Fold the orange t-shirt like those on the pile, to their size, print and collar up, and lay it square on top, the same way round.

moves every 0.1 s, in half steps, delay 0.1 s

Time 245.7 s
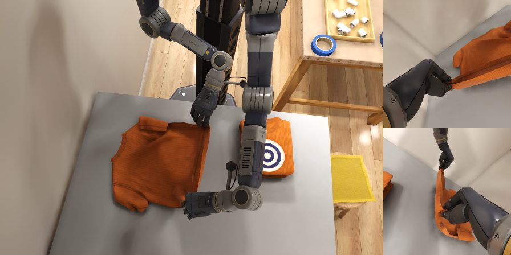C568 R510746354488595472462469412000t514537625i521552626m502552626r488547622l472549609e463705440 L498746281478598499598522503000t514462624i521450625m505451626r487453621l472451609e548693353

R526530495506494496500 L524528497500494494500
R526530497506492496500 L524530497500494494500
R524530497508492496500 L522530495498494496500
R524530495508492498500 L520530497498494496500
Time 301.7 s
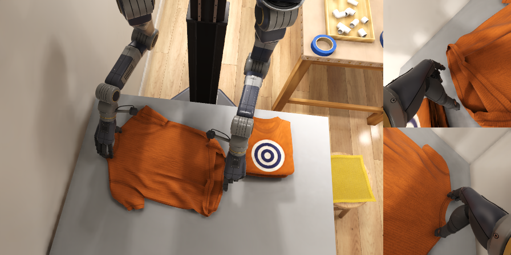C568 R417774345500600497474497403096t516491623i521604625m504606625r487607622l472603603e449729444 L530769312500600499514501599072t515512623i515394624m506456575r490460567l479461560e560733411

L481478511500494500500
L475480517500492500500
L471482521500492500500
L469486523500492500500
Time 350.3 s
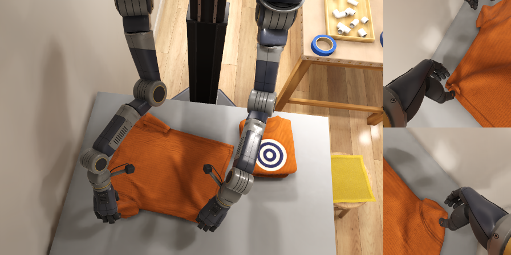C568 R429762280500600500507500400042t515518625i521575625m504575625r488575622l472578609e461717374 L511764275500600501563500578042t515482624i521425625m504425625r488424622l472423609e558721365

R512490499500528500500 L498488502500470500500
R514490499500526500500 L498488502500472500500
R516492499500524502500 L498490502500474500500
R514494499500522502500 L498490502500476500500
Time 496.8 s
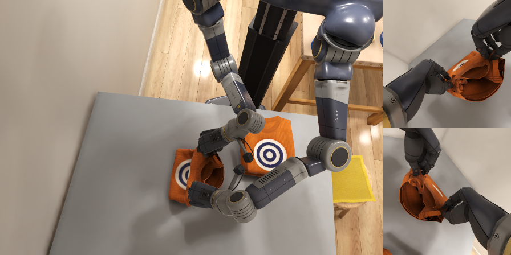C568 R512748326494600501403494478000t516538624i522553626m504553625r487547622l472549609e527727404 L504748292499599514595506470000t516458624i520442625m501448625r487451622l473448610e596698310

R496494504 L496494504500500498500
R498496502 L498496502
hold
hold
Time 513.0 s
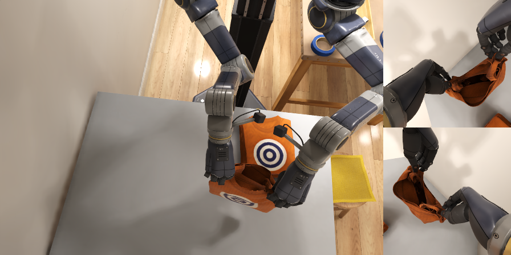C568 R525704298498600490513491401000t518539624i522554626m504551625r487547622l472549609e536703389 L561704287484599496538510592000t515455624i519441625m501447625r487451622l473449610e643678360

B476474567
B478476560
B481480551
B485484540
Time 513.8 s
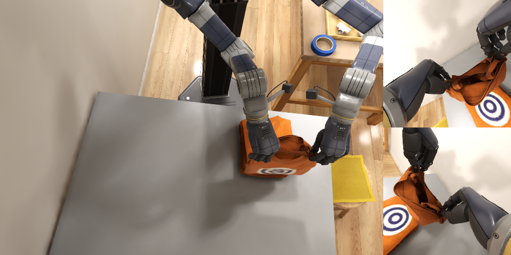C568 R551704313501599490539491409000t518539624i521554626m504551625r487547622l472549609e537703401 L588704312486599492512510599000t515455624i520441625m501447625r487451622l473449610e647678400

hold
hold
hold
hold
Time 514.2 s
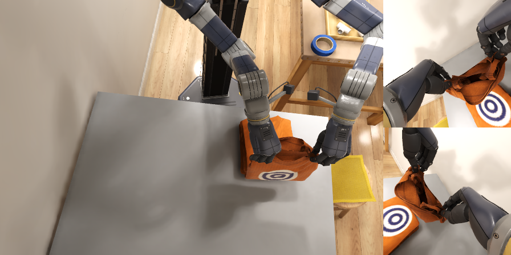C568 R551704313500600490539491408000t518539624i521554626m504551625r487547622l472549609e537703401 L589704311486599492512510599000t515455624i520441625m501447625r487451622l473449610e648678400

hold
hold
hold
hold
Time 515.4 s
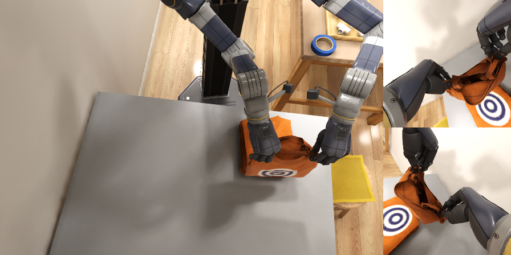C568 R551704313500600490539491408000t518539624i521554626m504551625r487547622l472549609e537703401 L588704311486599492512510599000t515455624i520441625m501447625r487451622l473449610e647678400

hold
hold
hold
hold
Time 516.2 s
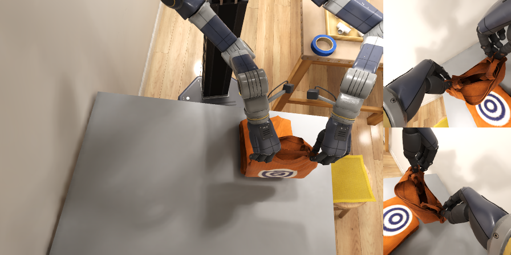C568 R551704313500600490539491408000t518539624i521554626m504551625r487547622l472549609e537703401 L588704311486599492512510599000t515455624i520441625m501447625r487451622l473449610e647678400

hold
hold
hold
hold
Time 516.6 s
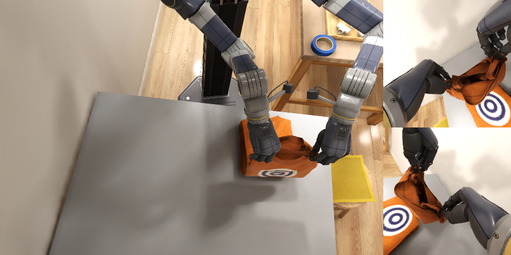C568 R551704313500600490539491408000t518539624i521554626m504551625r487547622l472549609e537703401 L588704311486599492512510599000t515455624i520441625m501447625r487451622l473449610e648678400

hold
hold
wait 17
Le494512498
Le482536495
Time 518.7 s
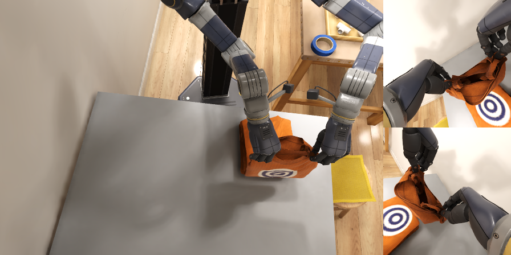C568 R551704313500600490539491408000t518539624i521554626m504551625r487547622l472549609e537703401 L589704311486599492512510599000t515455624i520441625m501447625r487451622l473449610e647679400

Le470556493
Le462564492
Le456562490
Le452558490
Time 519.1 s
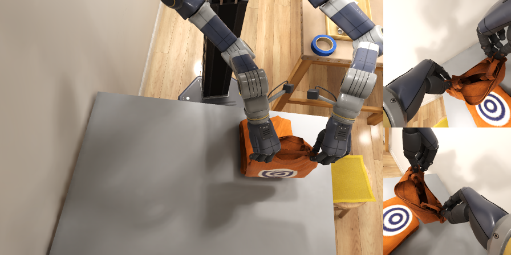C568 R551704313500600490539491408000t518539624i521554626m504551625r487547622l472549609e537703401 L588704311486599492512510599000t515455624i520441625m501447625r487451622l473449610e639692399

Le450552492
Le448546492
Le448540490
hold
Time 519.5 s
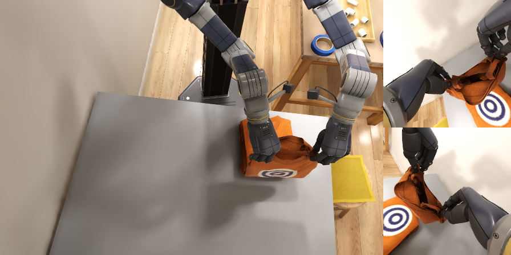C568 R551704313500600490539491408000t518539624i521554626m504551625r487547622l472549609e537703401 L588704311486599492512510599000t515455624i520441625m501447625r487451622l473449610e628703397

Le486508497
hold
hold
hold
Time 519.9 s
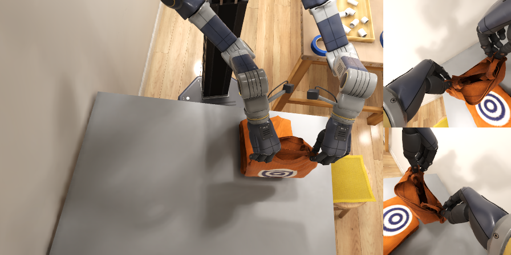C568 R551704313500600490539491408000t518539624i521554626m504551625r487547622l472549609e537703401 L588704311486599492512510599000t515455624i520441625m501447625r487451622l473449610e626704397

hold
hold
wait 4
R498500504 L498498504498500500500
R498502504 L498500504
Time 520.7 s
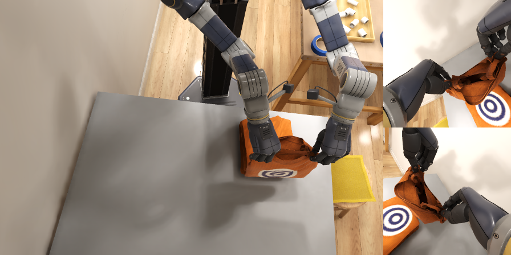C568 R551704313500600490539491408000t518539624i521554626m504551625r487547622l472549609e537703401 L588704312486599491512510599000t515455624i520441625m501447625r487451622l473449610e626704397

R498504504 L498502504498500500500
R498506506 L500504504
R500508506 L500508506
R500510506 L500510508
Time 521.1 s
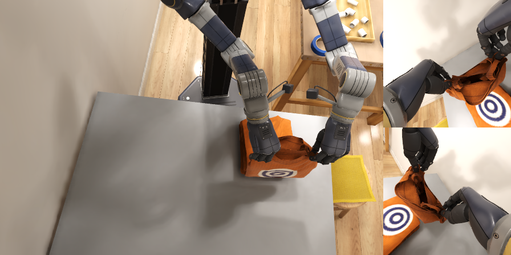C568 R551706314500600490539491408000t518539624i521554626m504551625r487547622l472549609e536704402 L589706312486599490512511599000t515455624i520441625m501447625r487451622l473449610e626706398

R500512510 L502512510
R499514512 L501514512
R501516512 L499516514
R501516514 L499516516
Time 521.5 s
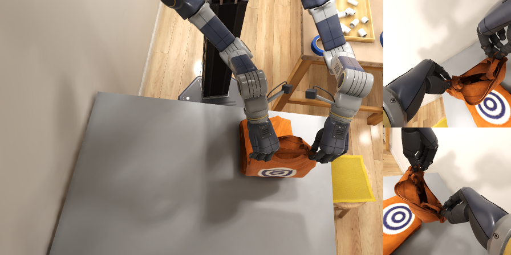C568 R552709316500600490539491408000t518539624i521554626m504551625r487547622l472549609e535707405 L589709314486599490512511599000t515455624i520441625m501447625r487451622l473449610e626709401

R499516518 L499516518
R499516522498498500500 L499516520
R499514526 L499514524
R497514526 L499512528498500500500
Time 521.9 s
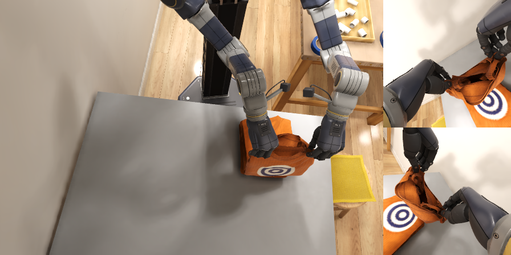C568 R552713320501599489540490409000t518539624i521554626m504551625r487547622l472549609e533711409 L590713318486599490512511599000t515455624i520441625m501447625r487451622l473449610e625713406

R497514528498500500500 L497514528
R499514528 L497514528498500500500
R499514526 L499514526
R497514526498500500500 L497514526498500500500
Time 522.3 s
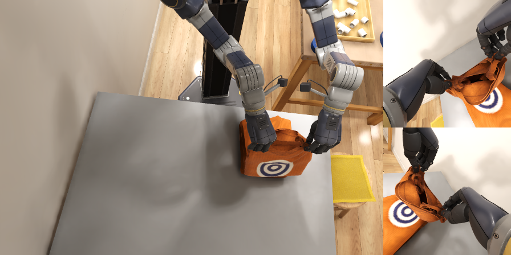C568 R552717325501599488540489409000t518539624i521554626m504551625r487547622l472549609e530715415 L590716324486598489512513598000t515455624i520441625m501447625r487451622l473449610e624717412

R497516526 L499514526
R497516526498500500500 L499516526498500500500
R499516526498500500500 L499516526498500500500
R499516526496500500500e485516527 L497514526498500498500e491516532
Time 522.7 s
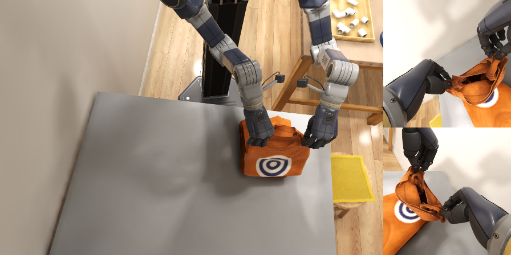C568 R552720331501599486540487409000t518539624i521554626m504551625r487547622l472549609e526720420 L590720329485598487512515598000t515455624i520441625m501447625r487451622l473449610e621722419

R499516526e483516527 L499516526498500498500e489516532
R497514524498500500500 L499514524498500500500e485518531
R497508514 L497508514e489510518
Le498504506
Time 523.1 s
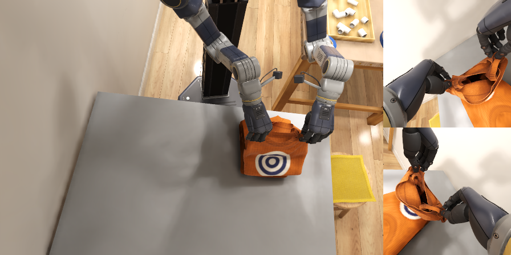C568 R552723335501599484540485409000t518539624i521554626m504551625r487547622l472549609e522723425 L590723334486598485512516598000t515455624i520441625m501447625r487451622l473449610e618725426

L498500502500500500500
hold
L498498502
R498498504
hold
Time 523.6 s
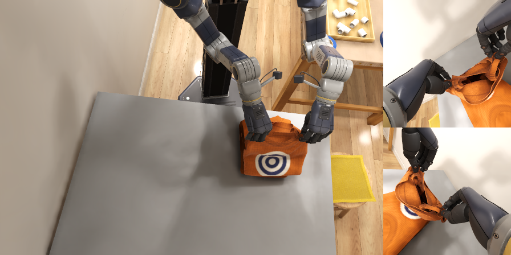C568 R552724335501599484540485409000t518539624i521554626m504551625r487547622l472549609e522723425 L590723334486598485512516598000t515455624i520441625m501447625r487451622l473449610e618725426

hold
hold
R497506512498500500500 L497506512498500500500
R499514522 L499514522496500500500
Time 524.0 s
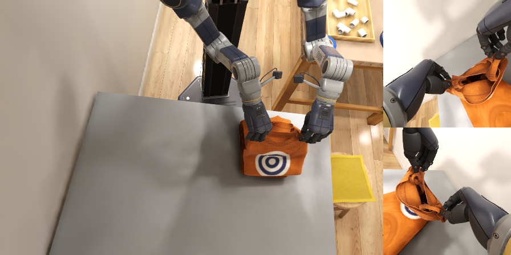C568 R552724336501599484540485410000t518539624i521554626m504551625r487547622l472549609e521724426 L590724334486598485512517598000t515455624i520441625m501447625r487451622l473449610e616726427

R497518526496500500500 L499516526
R497518526 L497516526498500500500
R497518524 L497516524
R499518522498500500500 L499518522498500500500
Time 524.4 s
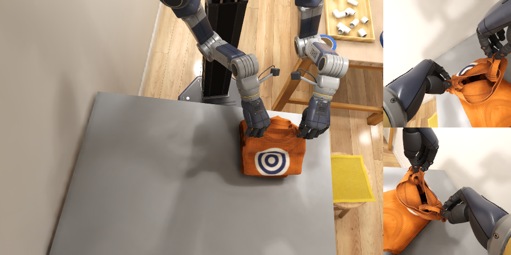C568 R552728341501598482540483410000t518539624i521554626m504551625r487547622l472549609e514727430 L590728340485597483512519598000t515455624i520441625m501447625r487451622l473449610e610730435

R499518522 L499520522
R499518524498500500500 L499520524498500500500
R499518524 L499518524
R499520524498500500500 L499518524498500498500
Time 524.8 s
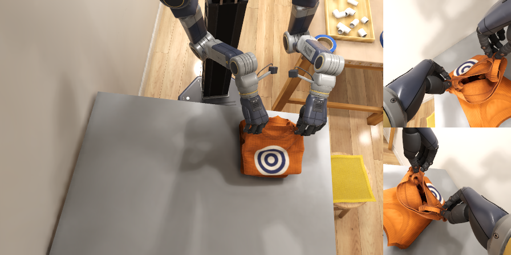C568 R552733346500598480540482410000t518539624i521554626m504551625r487547622l472549609e506730433 L590733344485597481512520597000t515455624i520441625m501447625r487451622l473449610e600732442

R499520522498500500500 L499520524498498498500i500526488
R499520522498500500500 L499520522498498500500
R497520522498500500500 L499520522498500500500
R499520522498500500500 L499520522498500500500
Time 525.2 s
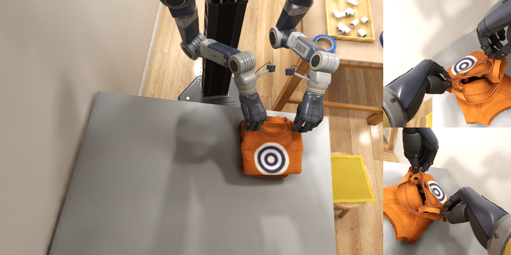C568 R552738350501598479540480410000t518539624i521554626m504551625r487547622l472549609e497732435 L590737349486597480511522597000t516455624i521441626m501448625r487451622l473449610e586733449

R499520520498500500500 L499520520498500500500r500501500
R499522520498500500500 L499522520498500500500
R499522520498500500500 L499522520498500500500
R499520518498500500500 L499520518
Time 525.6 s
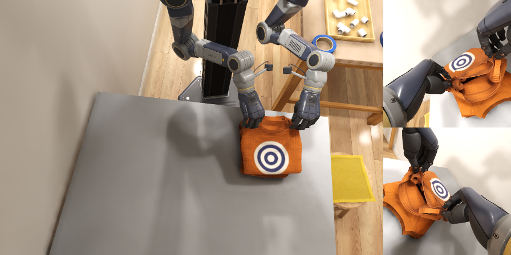C568 R552742354500597477540479411000t518539624i521554626m504551625r487547622l472549609e489733435 L590742353485596478511524596000t516455624i521441626m501448625r487452622l473449610e574731453

R499512512498500500500 L499512512498500500500
hold
R500500502
hold
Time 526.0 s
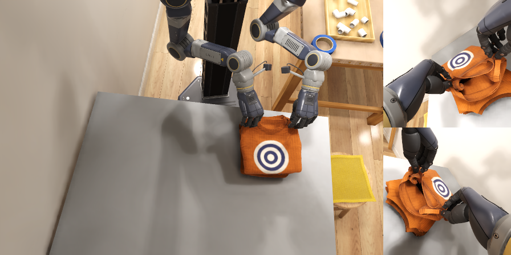C568 R552744356501597476540478411000t518539624i521554626m504551625r487547622l472549609e486733435 L590744354485596477511525596000t516455624i521441626m501448625r487452622l473449610e571730454

hold
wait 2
R500500504 L500502504
R500504506 L500504504
R500510508498500500500 L500508508498500500500
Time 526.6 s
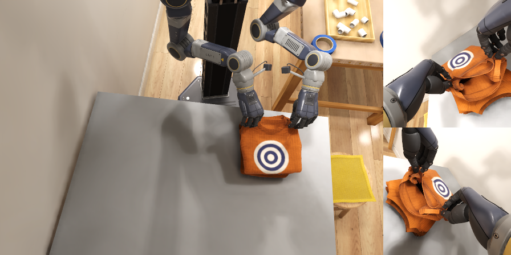C568 R553744356501597476539478411000t518539624i521554626m504551625r487547622l472549609e485733435 L590744355486596477511524596000t516455624i521441626m501448625r487452622l473449610e570730454

R498512510 L500512510e474494503
R498514510 L500514510e474494503
R500514510498500500500 L500514510
R502516510 L500516510498502500500
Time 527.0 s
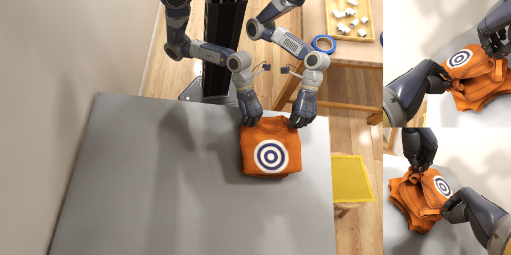C568 R552747358501597475539477411000t518539624i521554626m504551625r487547622l472549609e481733435 L590747356486596476511525596000t516455624i521441626m501448625r487452622l473449610e565728455

R500516510 L500516510
R500516510498500500500 L502516510498500500500
R500516510 L502516508498500500500
R500516508498502500500 L500516508498500500500
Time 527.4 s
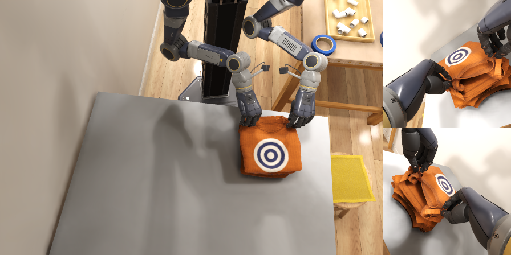C568 R553751359501597474540476411000t518539624i521554626m504551625r487547622l472549609e477733434 L590751358485596475512527596000t516455624i521441626m501448625r487452622l473449610e562727457

R500516508496502500500 L500516508496500500500
R500516508496500500500 L502516506
R500516506 L500514506498500500500
R500512506498500500500 L500512504498500500500
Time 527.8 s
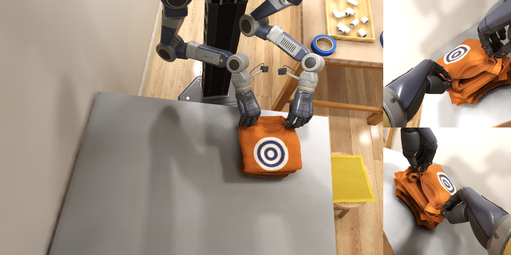C568 R553755361501596472539474412000t518539624i521554626m504551625r487547622l472549609e474732433 L591755359485595473512529595000t516455624i521441626m501448625r487452622l473449610e559725458

R500508504 L500506504498500500500
L500502502
R500500502
hold
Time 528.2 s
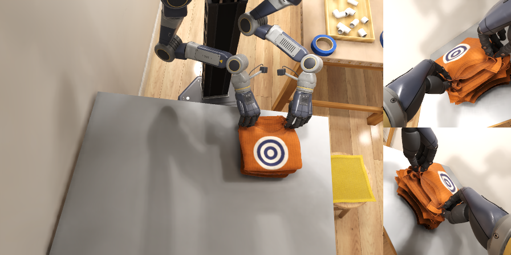C568 R553756361500596471539473412000t518539624i521554626m504551625r487547622l472549609e473732433 L591756359485595472512530595000t516455624i521441626m501448625r487452622l473449610e559725458

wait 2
R498500504t503541475i498473486m501489494 L502500504t506460474r500499500
R498500506t501529485i499483492m500496497r499506500l498506501 L502500508t503473485i499517493m503506496r500494501l498494501
R498498508t498503497i500504499m499511500r499517501l498517501 L500500508t500502497i500500498m503491499r500486501l498484501
R498498508t496483501i499517500m498515500r500524500l500524500 L500498508t499522501i500488500m502482500r500482500l499481500
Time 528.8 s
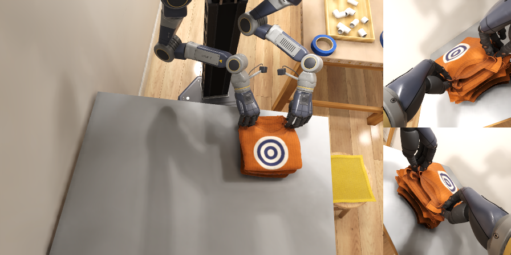C568 R552756362500596471539473412000t519540624i524555626m505555625r487554622l470555610e472732433 L591756360485595472512530595000t516455623i521440625m503445625r487445622l471443610e558725458

R498498508t495479500i497519499m499519500r500519500l501518499 L500498508t499526501i500486500m502481500r500480500l501482499
R498498508t497480501i498516499m499515501r501511499 L500498506t499523502i500486501m501486501r500488499
R498498506t499492500i500506499m500508500l502505499 L500498506t500510500i500495500m500495500r500494499l501494499
R498498506t500499500i500501500m500502500l501503500 L500498508t500502500
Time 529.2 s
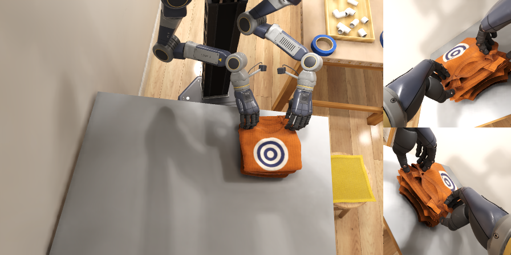C568 R552756363500596471539473412039t515520624i521574625m504574625r487573622l472574609e471732433 L591756361485595472512530595040t515480624i521426625m504426625r487427622l472425609e557724459

R498498506l501502500 L500498508t500499500i500501500m500501500
R498498506i500499500m500499500 L502498508m500501500
R498498508i500499500
R498498508 L500498506
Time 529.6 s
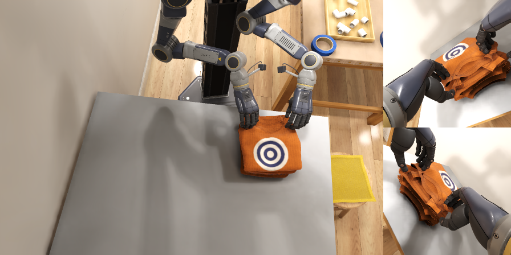C568 R551756364500596471539473412038t515520624i521573625m504573625r488573622l472576609e470732432 L591756362485595472512530595038t515479624i521427625m504427625r487427621l472424609e556724459

R498500506 L500498508
R498500506 L500498508
R498498506
hold
